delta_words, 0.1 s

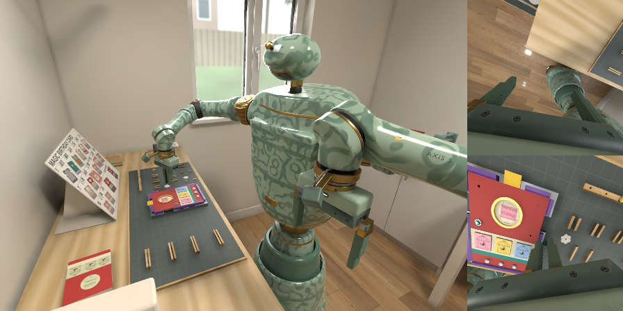R -282 490 870, -1 100 1, -80 -1 60, 11. L 169 305 329, 1 100 1, -56 0 83, 110. Base. Camera 555, 0 39 92, 100 -1 0

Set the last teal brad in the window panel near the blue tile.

R right 19 down 7 near 18 tipaway 0 close 2 L right 0 B500500500
